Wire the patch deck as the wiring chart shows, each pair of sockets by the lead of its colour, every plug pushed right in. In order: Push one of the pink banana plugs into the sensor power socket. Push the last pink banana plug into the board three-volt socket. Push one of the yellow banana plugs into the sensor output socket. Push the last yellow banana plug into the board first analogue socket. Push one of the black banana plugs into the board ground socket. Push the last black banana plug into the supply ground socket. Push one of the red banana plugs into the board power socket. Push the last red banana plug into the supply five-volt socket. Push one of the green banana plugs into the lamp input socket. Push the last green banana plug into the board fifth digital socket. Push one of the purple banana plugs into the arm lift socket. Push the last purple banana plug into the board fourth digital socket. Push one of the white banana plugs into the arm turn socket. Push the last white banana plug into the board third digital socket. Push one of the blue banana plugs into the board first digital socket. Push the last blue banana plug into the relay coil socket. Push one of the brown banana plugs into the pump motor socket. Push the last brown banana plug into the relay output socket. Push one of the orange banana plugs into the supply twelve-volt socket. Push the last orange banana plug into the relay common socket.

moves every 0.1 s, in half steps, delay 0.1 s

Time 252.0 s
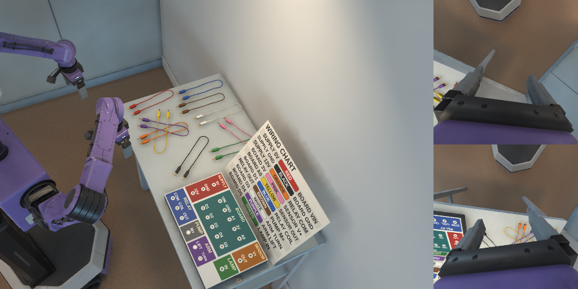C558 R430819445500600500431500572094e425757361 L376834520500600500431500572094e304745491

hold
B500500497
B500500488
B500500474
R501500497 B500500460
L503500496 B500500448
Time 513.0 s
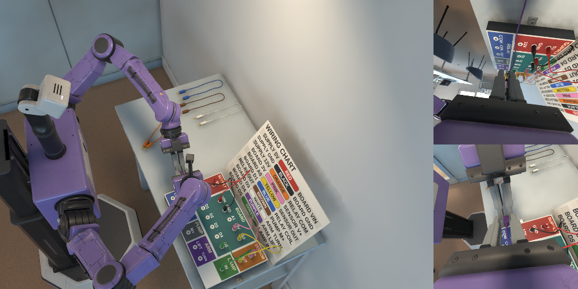C558 R487818419478571567595500531023e447781316 L486823422522571433595500532010e417773520

hold
L500500500
R498500501
L500500500500500500515
L500500500500500500508
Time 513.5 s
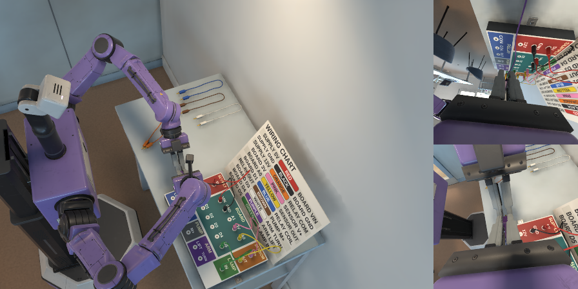C558 R486819419478571567595500531010e447782316 L486823422522571433595500532010e417773520

hold
L500500500
hold
L495496509
L492492521502500499500
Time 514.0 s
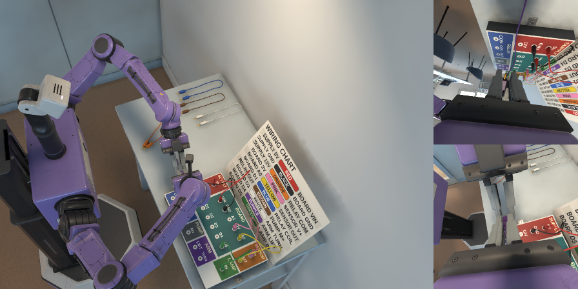C558 R486819419478571567595500531010e447782316 L486823422522571433595500532018e417773520

L484486545508500503500
L479484568518500505500
L471490584539500513500
L467504595558500519500
L466524600576500526500
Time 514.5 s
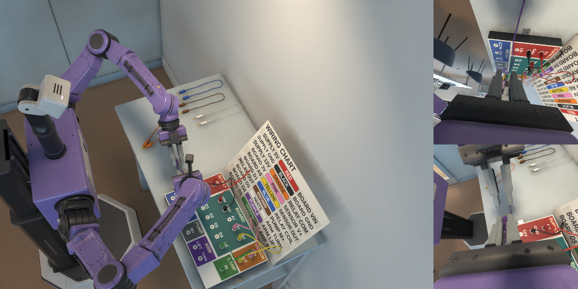C558 R486819420478571567595500531010e447782316 L483821431521576439595500532018e412770523

L465544605584500529500
L467564599584500529500e506460424
L472574591574500525500
L478572566555500518500
L487558544534500511500
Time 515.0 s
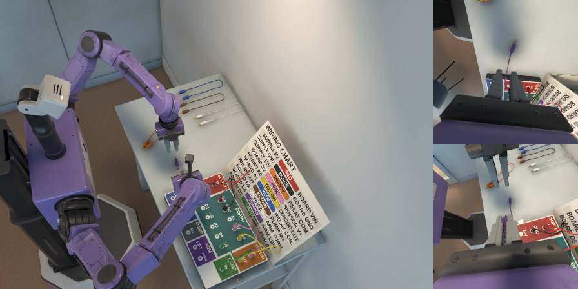C558 R486819419478571567595500531010e447782316 L476829450505599485595500531018e410761511

L492536521518500505500
L497518508508500503500
hold
L500502500
hold
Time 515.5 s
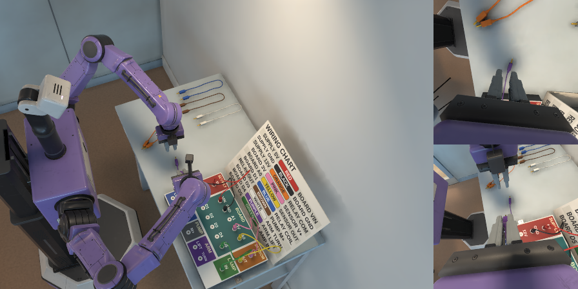C558 R486819419478571567595500531010e447782316 L475837456500600500595500531018e412760507

hold
L507514506500506500500
L515532508500510500500
L521566512500514500500
L524594513500514500500
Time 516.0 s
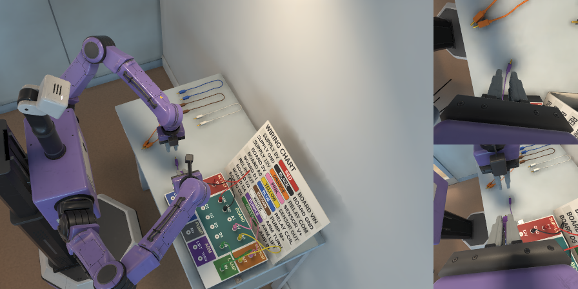C558 R486819419478571567595500531010e447782316 L476839456500600500596500528018e413761507

L518610509500512500500
L510606506e540542505
L504582503
L500552500
L498526501
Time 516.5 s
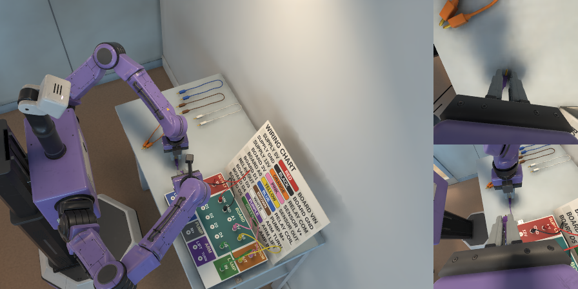C558 R486819419478571567595500531010e447781316 L479859458499600500597501522018e421770508

L497510499499500498482
hold
L500500500
hold
L500498500
R501500497501498497500 L500482500
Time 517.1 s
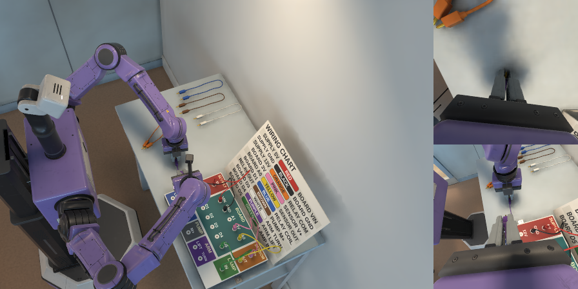C558 R486819419478571567595500531010e447781316 L479861458500600500597500522010e421770508

R503500492502494495500 L499460498
R506500475506482484500 L502416490495498498500
R511500453511468471500 L503378479485498496500
R518500425517448452500 L507340455466496489500e450470535
R523500403519434438500 L507324430451494485500e449480546
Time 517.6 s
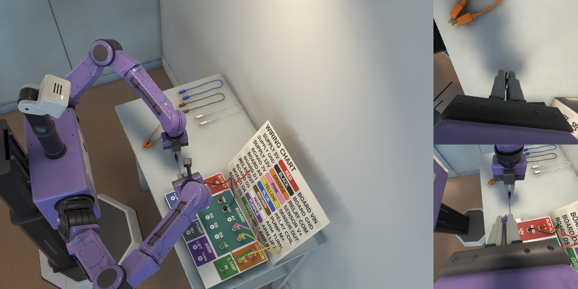C558 R487819415477570567591490541010e447784314 L479847456502600496597499523010e418766509

R527502388514422427500 L508332410436492482500
R528504381504416420500e482564466 L510356400426492480500
R530508375483410417500e492538484 L512398395422492479500
R534512371463406418500 L514434394424492480500
R536518366442402424500 L511466397437494483500
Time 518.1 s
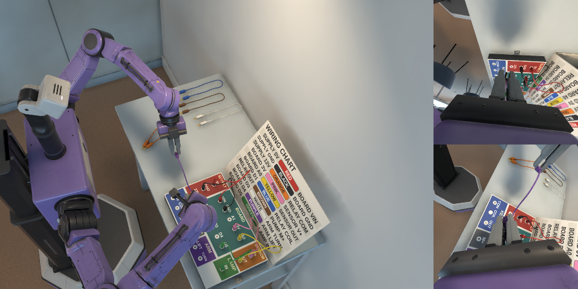C558 R492820393480578559541452577011e443797306 L481819438515588455596498529010e410765518

R538524365428404432500 L511482402452496487500
R535542373426420446500 L508492410470498492500
R529562389430442460500 L505498418482498495500
R522584419449466476500 L506500438
R514594449465482486500 L504502456
